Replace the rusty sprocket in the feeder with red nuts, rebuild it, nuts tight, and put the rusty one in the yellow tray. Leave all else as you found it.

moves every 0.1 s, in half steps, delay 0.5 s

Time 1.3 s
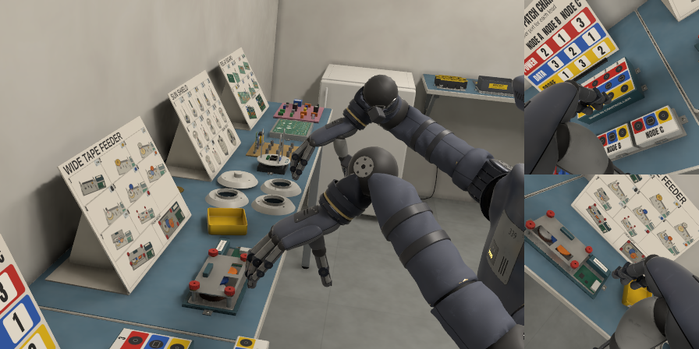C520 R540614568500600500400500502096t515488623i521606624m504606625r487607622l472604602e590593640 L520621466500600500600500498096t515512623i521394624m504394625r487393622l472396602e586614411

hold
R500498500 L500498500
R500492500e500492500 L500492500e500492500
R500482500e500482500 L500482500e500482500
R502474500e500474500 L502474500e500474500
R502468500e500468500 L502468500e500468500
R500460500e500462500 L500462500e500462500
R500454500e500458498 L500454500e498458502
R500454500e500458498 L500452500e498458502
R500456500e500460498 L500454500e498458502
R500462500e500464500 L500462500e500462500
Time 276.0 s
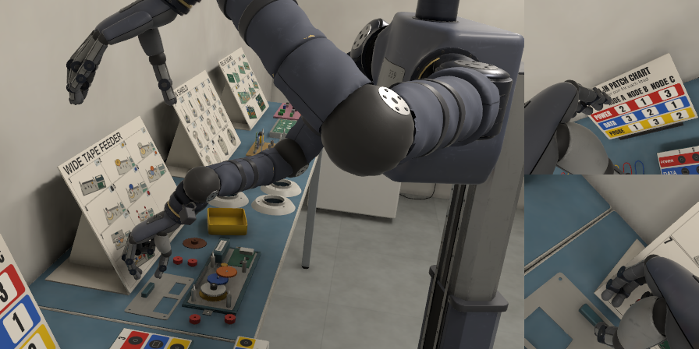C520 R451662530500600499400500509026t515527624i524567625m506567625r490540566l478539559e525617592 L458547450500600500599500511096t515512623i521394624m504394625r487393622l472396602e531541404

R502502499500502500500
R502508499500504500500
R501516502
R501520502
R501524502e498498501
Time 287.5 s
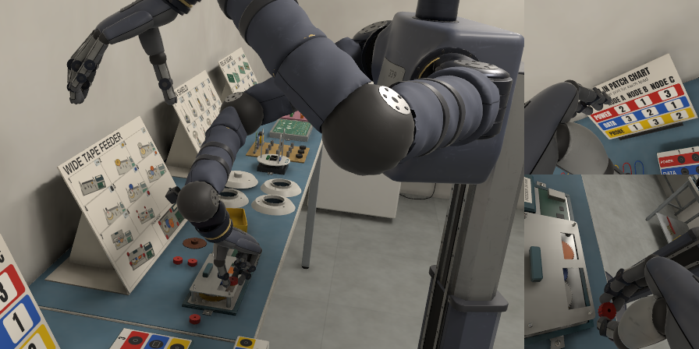C520 R495654519500600500572500569013t515533624i524561625m505561624r490542556l478542551e493583571 L458547451500600500599500511096t515512623i521394624m504394625r487393622l472396602e531541404

R495504504i498491497e498494499
R495508504t502516495
R496512501t502518494i498490497m500492497
R498516501
R500518500
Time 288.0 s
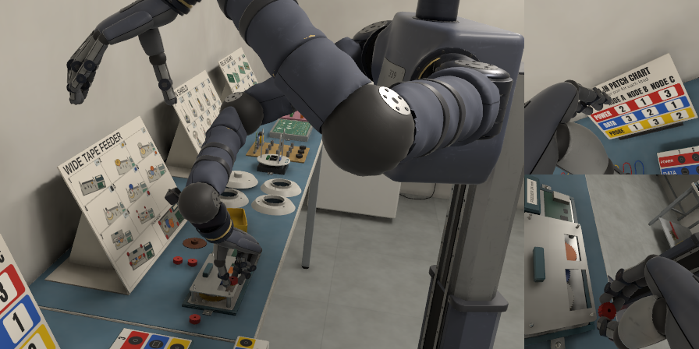C520 R495654519500600500572500569013t515533624i524561625m506561625r489543556l478542551e494583571 L458547451500600500599500511096t515512623i521394624m504394625r487393622l472396602e531541404

R500520500i498489496
R502518499t502517494i498490496
hold
R500502500t502516495
Rt502518494i499489497
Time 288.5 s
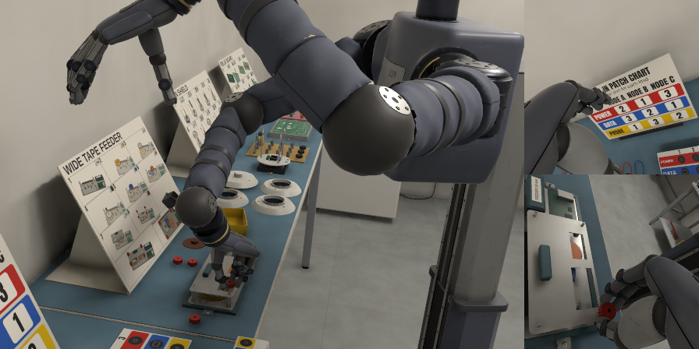C520 R494658520500600500572500569013t515533624i524561625m506561625r489543556l478542551e494584571 L458547450500600500599500511096t515512623i521394624m504394625r487393622l472396602e531541404

hold
hold
hold
R500502500500506500500t502516495i498490497
R501500502500516500500t501515495i498491497m500493497
R502500501500532500500
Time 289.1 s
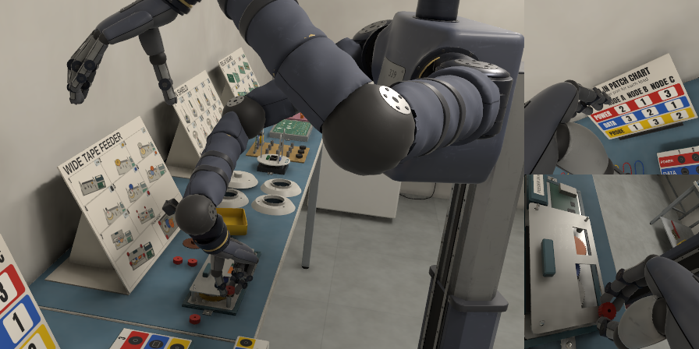C520 R494660520500600500572500569013t515533624i524561625m506561625r489543556l478542551e495585570 L458547451500600500599500511096t515512623i521394624m504394625r487393622l472396602e531541404

R502502501500558500500t502514495i498492497m500494497
R501502502498580501500t503514496i498493497m500494498e503516555
R501500502498596501500m500495498
R501500502500606500500t503516495i498492497m500494498
R501502502500610500500t503518494i498491497m500493497e521522596
R501500502500610500500
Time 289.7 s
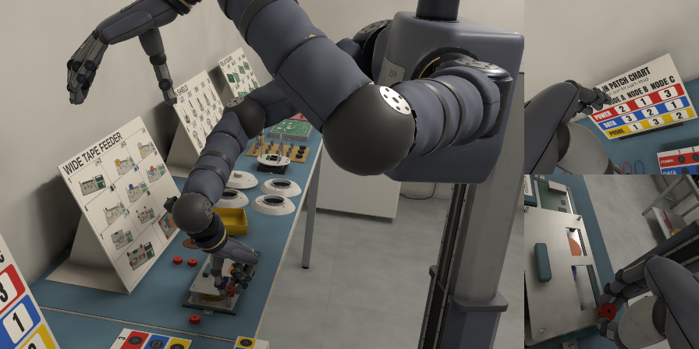C520 R494660520500600500584500555013t514533624i524561625m506561625r489543556l478542551e495587574 L458547450500600500599500511096t515512623i521394624m504394625r487393622l472396602e531541404

R501500502498610501500t504518494
R501502502498608501500
R501500502498606501500e543510586
R501500502500604500500e549516571
R501500502500598500500
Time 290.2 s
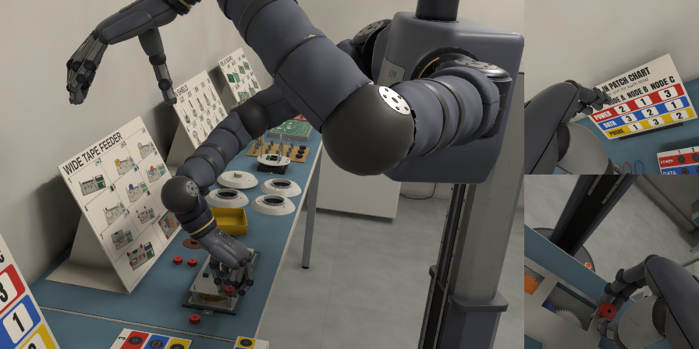C520 R494660520500600501593501463013t514533624i523561625m506561625r489543556l478542551e500592598 L457547450500600500599500511096t515512623i521394624m504394625r487393622l472396602e531541404

R502500501499594502500e564538536
R504502499501594502500
R502500499501596502500
R502500499501602502500
R502500499501608502500
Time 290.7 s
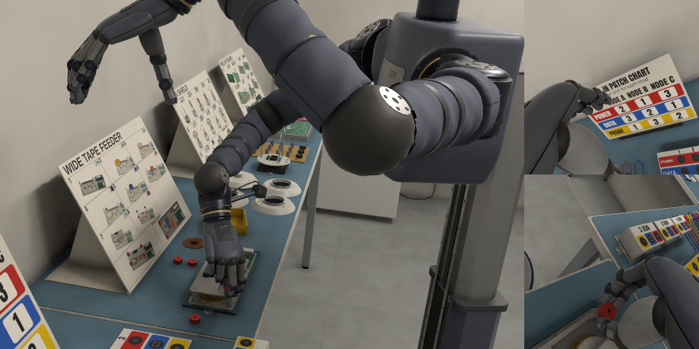C520 R494660521501600501519501402013t514533624i523561625m506561625r489543556l478542551e512597618 L458547450500600500599500511096t515512623i521394624m504394625r487393622l472396602e531541404

R499500498501610502500
R499500498501610502500
R500500500502612501500
R499500498502612501500e558534375
R499500498502610501500
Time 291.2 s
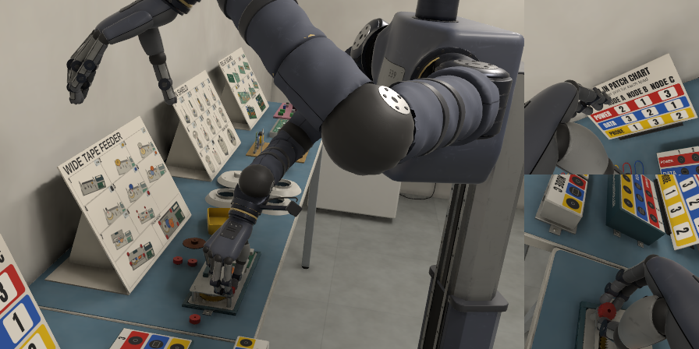C520 R495660521501600500433501426013t514533624i523561625m506561625r489543556l478542551e535615615 L457547451500600500599500511096t515512623i521394624m504394625r487393622l472396602e531541404

R500500500502610499500e517504377
R502498499504582499500e491496415
R502498499504536499500
hold
hold
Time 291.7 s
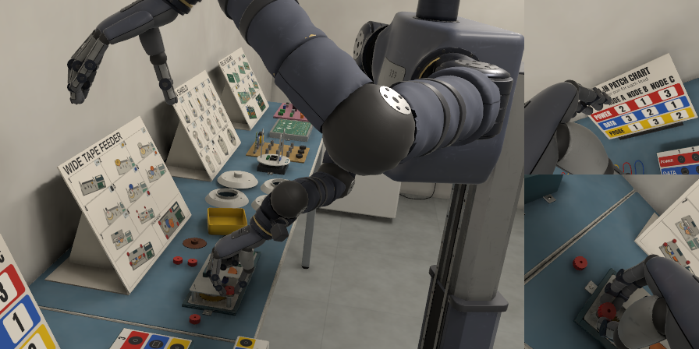C520 R495660520500600498402500521013t515533624i523561625m506561624r489543556l478542551e555627585 L458547450500600500599500511096t515512623i521394624m504394625r487393622l472396602e531541404

Rt503516495
Rt501508498i499495499m500497499e491498507
R498500501500494500500t499500500i500501500m500501500
R498500501500478500500t500498500i500502500m500502500e487500529
R500500500500460500500t500498500i500503500m500503500
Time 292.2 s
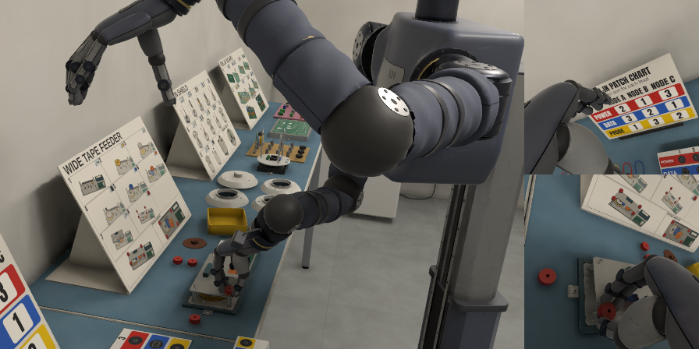C520 R495660520500600500422500563013t515533624i523561625m506561624r489543556l478542551e554626574 L457547450500600500599500511096t515512623i521394624m504394625r487393622l472396602e530541404

R500500500500436500500t500497500i500504500m500504500
R501500502500416500500i500503500e470490598
R501500502498404501500i500501500
R499498502498396501500t500498500i500501500r500499502l500499501
R501498502499394498500m500501500r500498506l501498505e437452609
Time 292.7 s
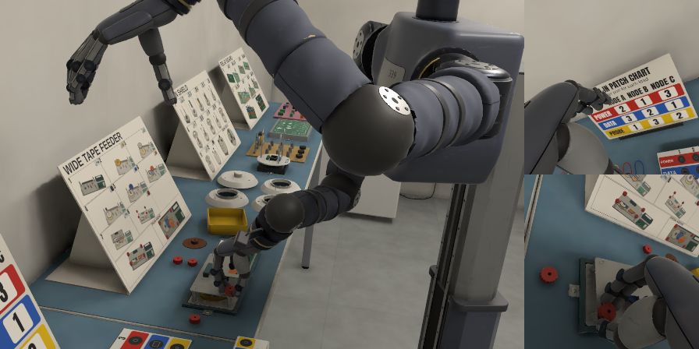C520 R495660520500600500415500553018t515530624i523563625m506563625r489543556l478542551e551626580 L458547450500600500599500511096t515512623i521394624m504394625r487393622l472396602e531541404

R501500502499394498500r500498504l500498504
R500500500498392499500i500501500r500499507l501498506
R500498500498394499500r500499505
R498498501498400499500r500499505l501500504
R496500501499404498500r500500502l501500502
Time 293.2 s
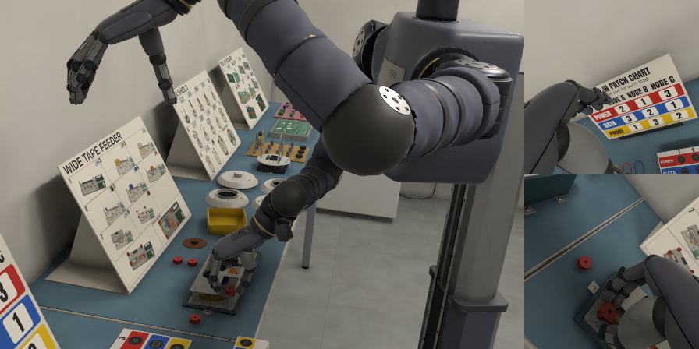C520 R495660520500600501404500471024t514528624i523566625m506566625r490543557l478541551e539619608 L458547451500600500599500511096t515512623i521394624m504394625r487393622l472396602e531541404

R496498501499410498500r500500501
R496498499498414499500l500500501
R498498499498412499500
R498498499500408500500
R499498498500404500500
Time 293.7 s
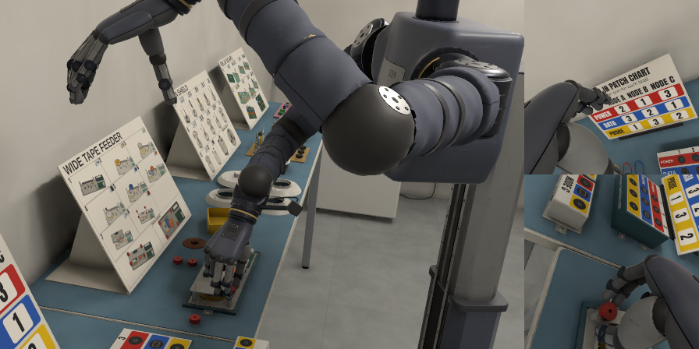C520 R495661521500600501471501404025t514527624i523567625m506567625r490540565l479539559e516599621 L458547451500600500599500511096t515512623i521394624m504394625r487393622l472396602e531541404

R499498498499400498500
R499498498499396498500
R499500498500392500500
R499500498500392500500e473480397
R501500498502394499500
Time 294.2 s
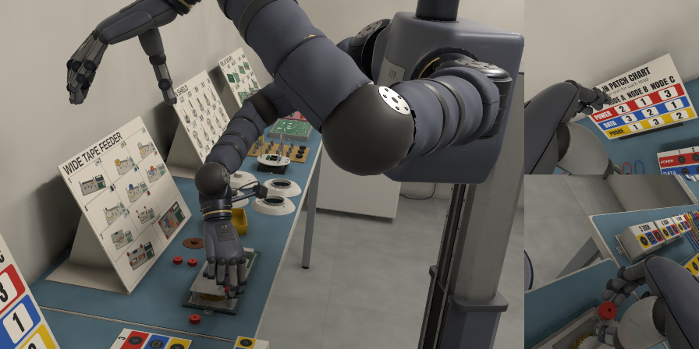C520 R494660521499600501553501415025t514527624i523567625m506567625r490540566l479539560e501590609 L458547451500600500599500511096t515512623i521394624m504394625r487393622l472396602e531541404

R501500498502394501500e486474406
R499500498501392502500e488470414
R498498501501400502500
R500498500502438501500
R500500500
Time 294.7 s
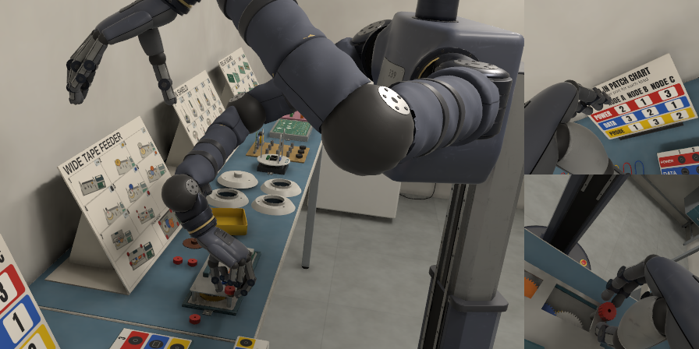C520 R494660520500600499600500498025t514527624i523567625m506567625r490540566l479539560e494586584 L457547450500600500599500511096t515512623i521394624m504394625r487393622l472396602e531541404

hold
R501502502500500500500
hold
Rt501504500i500497500m500497500
Rt501505500i500496500m500496500
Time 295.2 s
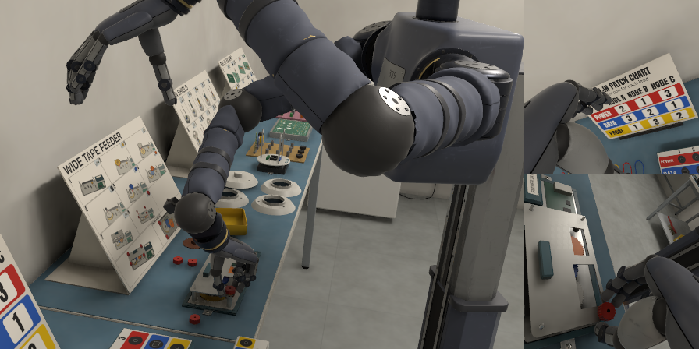C520 R494660520500600500572500569025t514527624i523567625m506567625r490540566l479539560e493581569 L458547450500600500599500511096t515512623i521394624m504394625r487393622l472396602e531541404

R500500500500504500500i500496500
R500500500500514500500t500504500i500496500m500496500
R501500502500526500500t500503499i500499500m500499500
R501500502500550500500t501511497i499495499m500496499r500500498l500500498
R500500500498574501500t502517494i499493497m500493497r500500497l501500497e497506549
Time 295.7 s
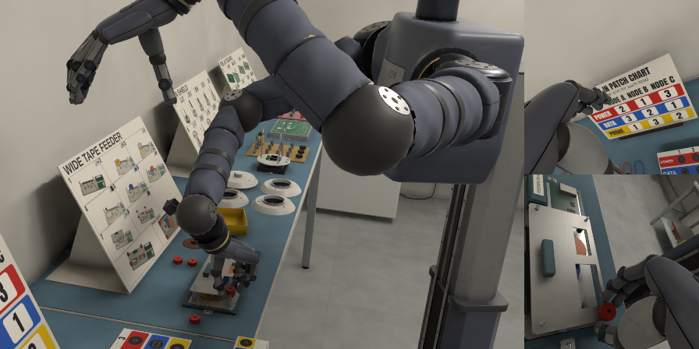C520 R494660520500600500572500569019t515530624i523564625m506564625r490540566l479539560e493581569 L458547450500600500599500511096t515512623i521394624m504394625r487393622l472396602e531541404

R499500502498592501500t503518494i499492497
R501500502500602500500t504518493i499492497m500493496r500500497l501501497
R501498502500608500500t504519493i498490497m499491496r500500497
R501498502498610501500l501500498e521516604
R502498501498610501500t504518494r500500497l500500498
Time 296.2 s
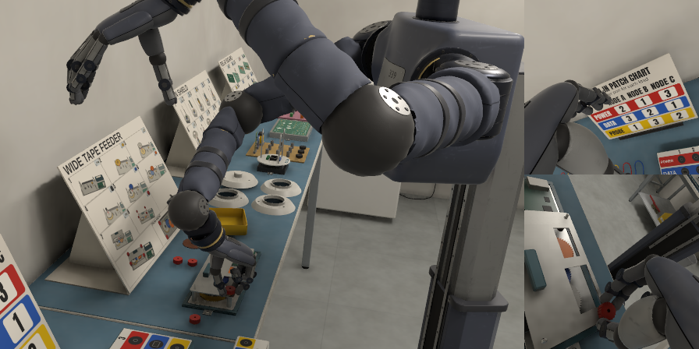C520 R494660520499600500593500538014t514533624i523562625m506562625r490540564l478539558e493583576 L458547450500600500599500511096t515512623i521394624m504394625r487393622l472396602e531541404

R502498501498608501500
R502498501498604501500m500492497r500501497l500500498e533502586
R502500501498598501500e539512572
R504500499498590501500r500501498l500501498e554534558
R504498499498584501500
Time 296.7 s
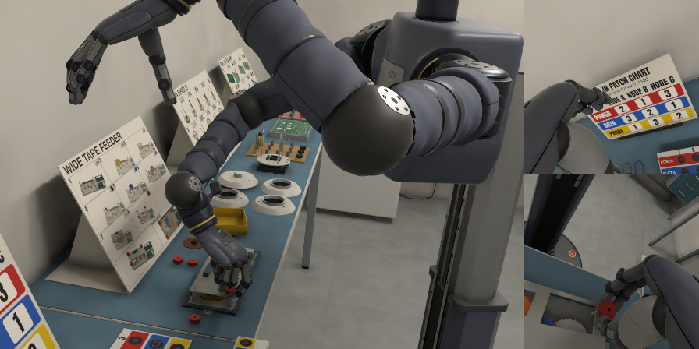C520 R494660521500600501581501441013t514534623i524562625m505561624r490540560l479540555e497588601 L457547451500600500599500511096t515512623i521394624m504394625r487393622l472396602e531541404

R504500499500582500500e560548529
R503500497501586502500r500501499l500501499
R503500497501594502500
R501498498501600502500
R501498498501606502500
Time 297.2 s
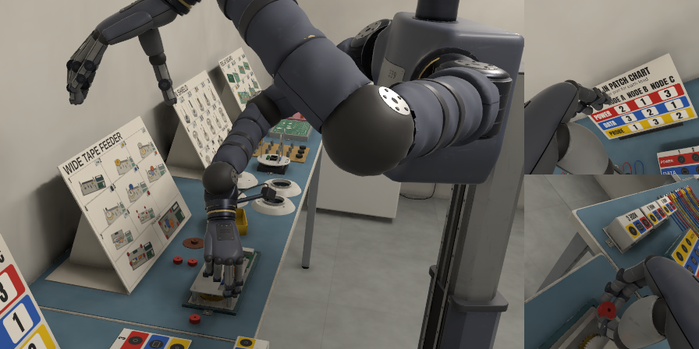C520 R494660521501600501504501400013t514534624i523562625m505561624r490541557l478541552e509593619 L457547451500600500599500511096t515512623i521394624m504394625r487393622l472396602e531541404

R501500496501610502500
R499498496501610504500t504519493m500493497r500501499
R499498498502610501500e566552390
R499500498502612501500
R499500498502612501500e543524373
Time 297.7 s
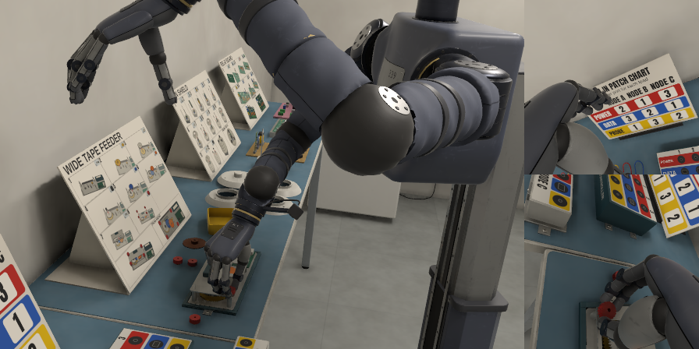C520 R495660521502600500424501435013t514534624i523562625m505561624r490542556l478542551e531613616 L458547451500600500599500511096t515512623i521394624m504394625r487393622l472396602e530541404

R499498498502610501500
R499498498502576499500
R500498500502532499500
Rt504518494
Rt503512496i499493497m500496498
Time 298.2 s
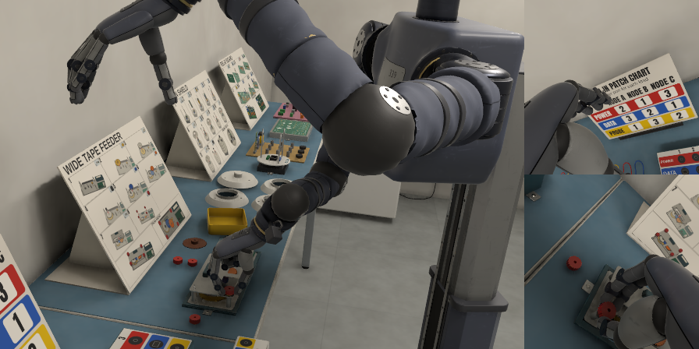C520 R495661520500600499406501533013t515534624i523562625m506561624r490543556l478542551e549626587 L458547450500600500599500511096t515512623i521394624m504394625r487393622l472396602e531541404

Ri499493498
Rt501506498i499497499m500498499
R500498500502496499500t499500500i500500501m500501500
R500498500500482500500t500499500i500502500m500502500
R500500500500466500500t500498500i500503500m500503500
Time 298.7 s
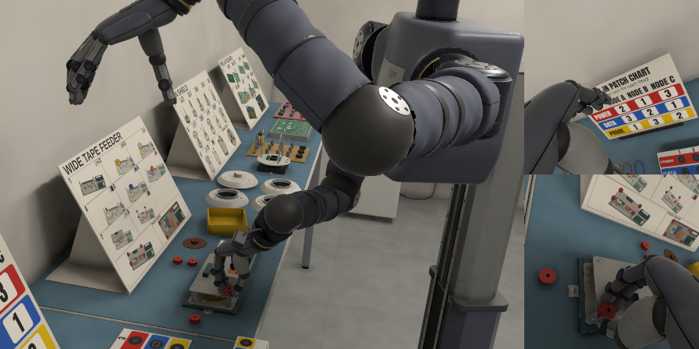C520 R495660520500600499422500563013t515533624i523562625m506561624r490543556l478542551e552626575 L458547451500600500599500511096t515512623i521394624m504394625r487393622l472396602e531541404

R501500502500444500500t500497500i500503500m500503500e481498566
R501500502500422500500i500502500
R501500502500406500500t500497500r500500501
R501500502499398498500m500501500r500499502l500499501e451470614
R501500502498394499500t500498500m501502500r500498506l501498505
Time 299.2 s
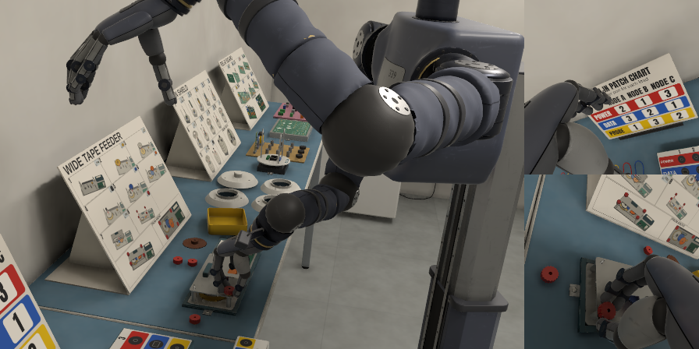C520 R495660520500600500415500552018t515531624i524565625m505563624r490543556l478542551e551626579 L458547450500600500599500511096t515512623i521394624m504394625r487393622l472396602e531541404

R500500500498392499500m501502501r500499504
R500500500499392498500i500501500r500499506e420430585
R500498500498394499500r500499505l501499503
R498498501498398499500r500499505
R498500501498404499500r500500502l500499502
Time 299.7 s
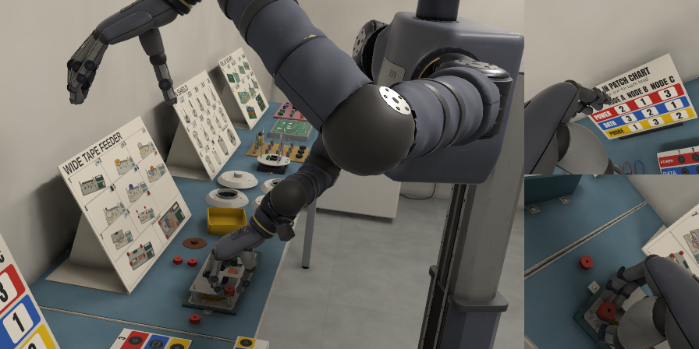C520 R495660520500600501405500468024t515528624i524566625m506566624r490542558l478540552e540620606 L458547451500600500599500511096t515512623i521394624m504394625r487393622l472396602e531541404

R496500501499408498500r500500501l500500502
R496498501499412498500
R498498501499414498500
R499498498498412499500
R499498498499410498500
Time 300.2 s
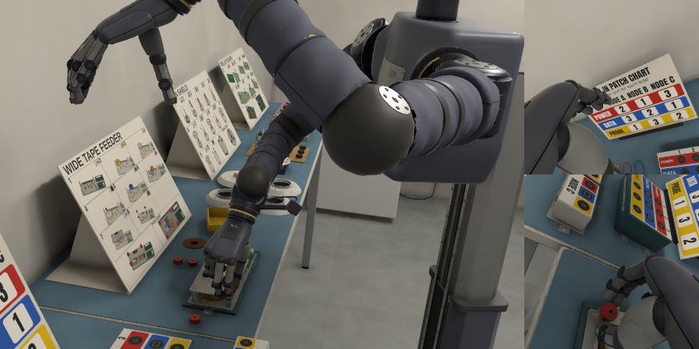C520 R495661521500600501474501403026t515527624i524567625m506567625r490540565l479539558e517600621 L458547451500600500599500511096t515512623i521394624m504394625r487393622l472396602e531541404

R499498498500404500500e460488426
R499500498500398500500
R499500498500394500500
R499498498500392500500
R499500498502392499500e479480398
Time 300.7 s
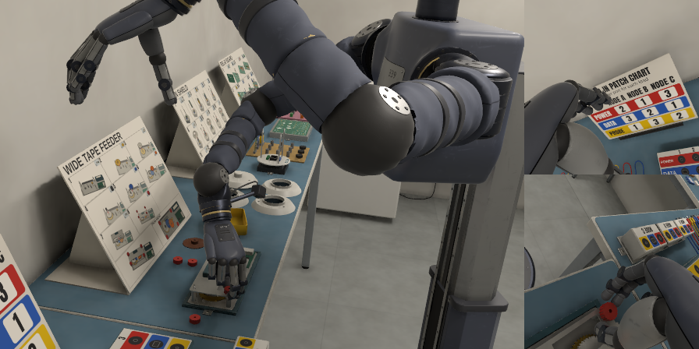C520 R494660521500600501555501416026t515527624i524567625m506567625r491540566l479539559e501589610 L458547451500600500599500511096t515512623i521394624m504394625r487393622l472396602e531541404

R499500498502394499500
R499500498501394502500e489472412
R500500500501394502500
R500500500502422501500e497478445
R500500500502464499500
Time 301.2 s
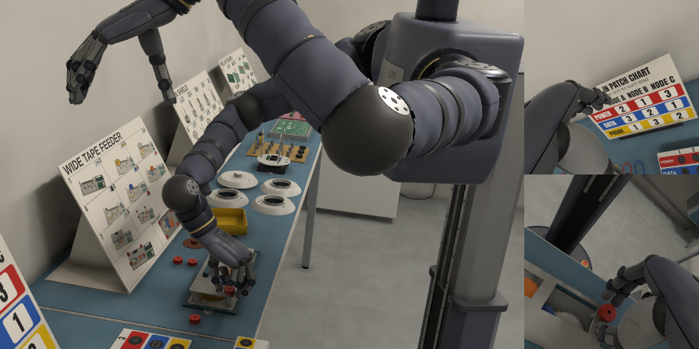C520 R494660520500600499600500500026t515527624i524567625m506567625r491540566l479539559e494585585 L457547450500600500599500511096t515512623i521394624m504394625r487393622l472396602e530541404

hold
hold
Rm500499500
Rt500504500i500495500m500495500
R502500499501504502500m500495500
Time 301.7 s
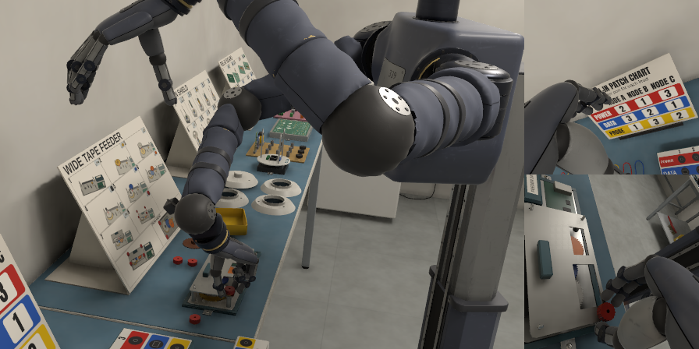C520 R494660520500600500572500569026t515527624i524567625m506567625r491540566l479539559e492580569 L458547450500600500599500511096t515512623i521394624m504394625r487393622l472396602e531541404

R500500500501514502500i500495500m500494500
R501500502500526500500t500503500i500496500
R501500502500550500500t500499500i500499500m500499500
R501500502500574500500t501508498i499497499m500496498r500500499l500501499
R499502502498592501500t502516495i499493497m499493496r500500497l500500498e501514570
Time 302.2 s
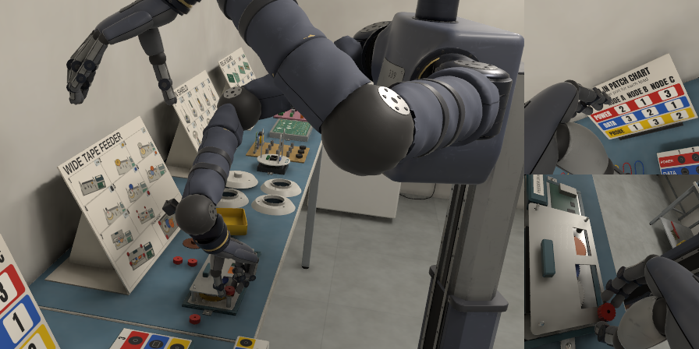C520 R494660520500600500573500569019t515529624i524564625m506564626r491540566l479539559e492580569 L458547450500600500599500511096t515512623i521394624m504394625r487393622l472396602e530541404

R499500502498602501500t503521493i499491497m499491495l501500497
R501500502500608500500r500500497l501501497
R501500502500610500500i498491497m500490496r500500497l501501497e521514602
R501500504498610501500t504518494
R503500503498608501500r499500497l500500498e530504600
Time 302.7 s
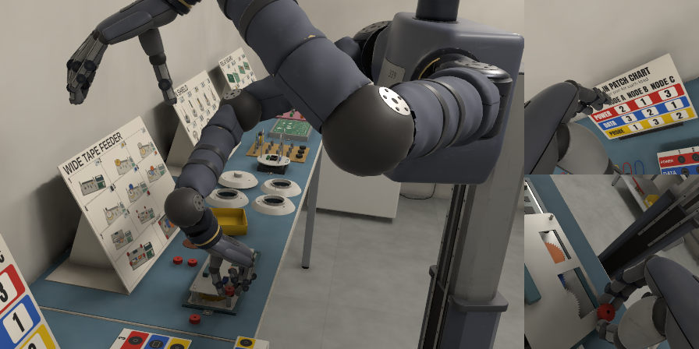C520 R494660520499600500598501520015t514531624i523561625m506561625r491540565l479539558e493583580 L457547450500600500599500511096t515512623i521394624m504394625r487393622l472396602e531541404

R502500501498600501500r499500497l500500498
R502500501498592501500
R504500501498588501500t505519494m499491496r500501498l500501498e546526560
R504500501498586501500e574564548
R504500501500586500500e590582533
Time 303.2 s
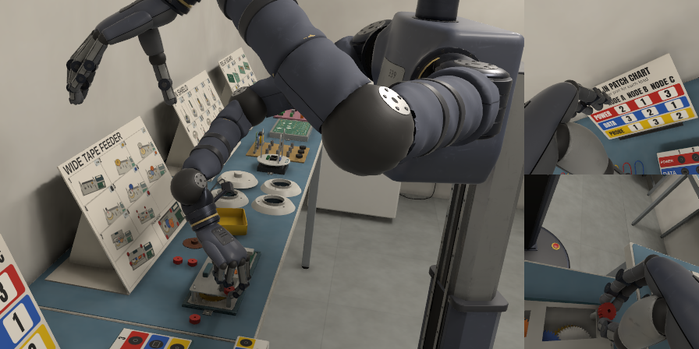C520 R494660521500600501567501426013t513532623i524561625m506560625r491540560l479540554e498586606 L458547450500600500599500511096t515512623i521394624m504394625r487393622l472396602e531541404

R504500501501590502500t504518494m500492497r500501499l500501499
R504500499501594502500t503516494
R501500498501602502500r500501499
R501500498501608502500t503515495r500501499
R501500498501610502500t503516495
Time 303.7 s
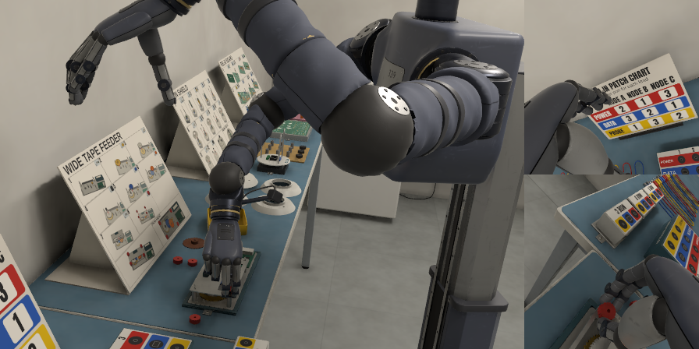C520 R494661521501600500490501401013t515533624i524561625m506560625r490541557l479541552e514597620 L457547451500600500599500511096t515512623i521394624m504394625r487393622l472396602e531541404

R501500498501610502500t503517494r499501499
R501500498502610501500e563550391
R501500498502610501500e540532385
R499500498502610501500
R499498498502610501500e532510372
